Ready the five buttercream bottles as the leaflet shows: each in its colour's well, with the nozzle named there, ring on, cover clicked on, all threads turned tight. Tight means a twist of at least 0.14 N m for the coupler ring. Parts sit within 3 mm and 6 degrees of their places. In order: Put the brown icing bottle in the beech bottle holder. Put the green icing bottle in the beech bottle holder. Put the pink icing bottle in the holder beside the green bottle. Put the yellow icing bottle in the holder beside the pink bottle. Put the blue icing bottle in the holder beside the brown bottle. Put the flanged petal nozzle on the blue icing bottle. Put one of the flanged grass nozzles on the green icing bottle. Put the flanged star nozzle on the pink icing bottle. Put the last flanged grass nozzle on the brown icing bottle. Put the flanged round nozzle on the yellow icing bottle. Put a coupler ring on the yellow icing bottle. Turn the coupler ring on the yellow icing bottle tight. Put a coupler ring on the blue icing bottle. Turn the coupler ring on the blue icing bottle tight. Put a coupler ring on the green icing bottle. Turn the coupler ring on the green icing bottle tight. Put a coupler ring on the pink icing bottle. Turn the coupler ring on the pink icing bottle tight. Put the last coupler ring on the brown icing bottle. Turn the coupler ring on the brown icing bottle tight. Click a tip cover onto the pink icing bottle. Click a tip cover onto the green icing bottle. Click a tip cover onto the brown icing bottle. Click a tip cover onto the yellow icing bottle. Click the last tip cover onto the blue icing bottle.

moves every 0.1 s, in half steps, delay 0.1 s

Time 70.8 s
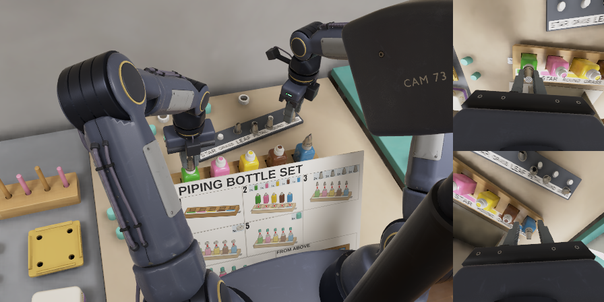C551 R552694440500600500556500583038e594596387 L487707408500600500596500528018e463597353

hold
L501498498
hold
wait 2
R483504518 L501472498500500500521
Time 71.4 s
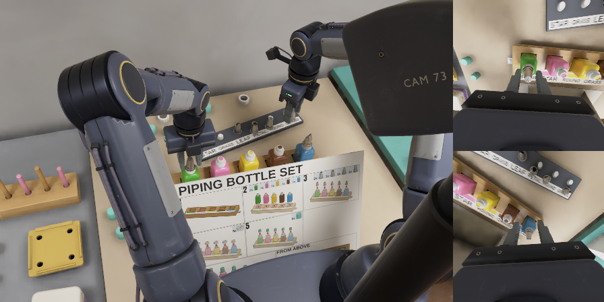C551 R552694440500600500556500583038e594596387 L488707408500600500596500528031e463597353

R464512537 L497446501
R447530556 L480440516500496500500
R441548563 L458456532500488500500
R440562565502498501500 L438486548500482500500
